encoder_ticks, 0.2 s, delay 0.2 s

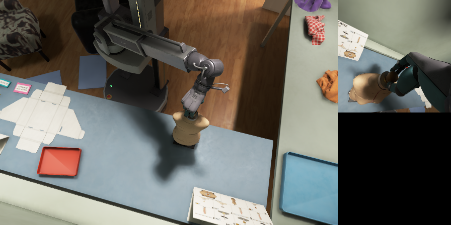R joints -80 115 261 -39 -107 72, 282 667 1243, 0 1 -100, 99 -11 0, 27, tips 14 25 122, 24 67 123, 6 68 122, -8 30 70, -17 31 61. Torso joints 627. Base. Camera 635 755 2178, -29 -18 -94, -52 86 0
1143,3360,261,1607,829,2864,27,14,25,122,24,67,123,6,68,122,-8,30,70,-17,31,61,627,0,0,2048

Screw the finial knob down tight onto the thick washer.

1145,3362,255,1612,853,2821,29,14,25,122,24,70,123,6,69,123,-8,29,69,-17,31,60,627,0,0,2048
